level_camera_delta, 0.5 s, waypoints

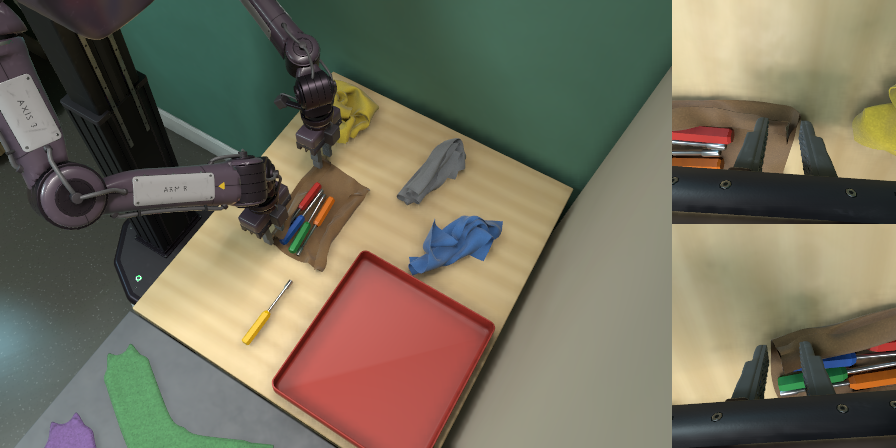R -110 1126 600, 11 99 -4, 53 -2 85, 30. L -7 1125 797, 8 99 -8, 54 2 84, 30. Base. Camera 1957, 2 88 48, 100 -2 0

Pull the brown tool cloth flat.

R501503501499500504493 L500503499504500501492 B500500500
